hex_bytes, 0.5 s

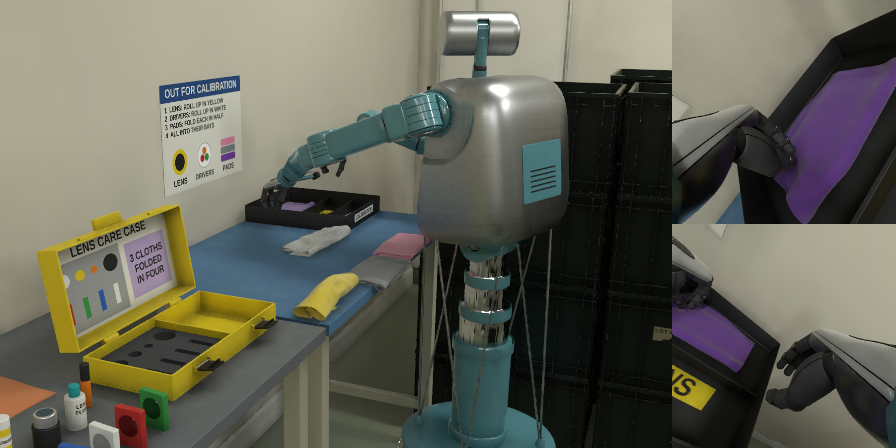R -12 514 2608, -13 99 7, -87 -14 48, 34, tips 15 22 124, 21 71 125, 4 71 125. L -200 617 2447, -11 99 10, 74 15 -66, 1, tips 15 -39 124, 21 -54 125, 4 -55 125. Base. Camera 1462, 0 26 97, 100 -1 0

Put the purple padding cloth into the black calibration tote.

800800800800800800A6C8008008008008008008008008008087F773F800800800DF47FF82A8008007CC7FE8007D180C800800800
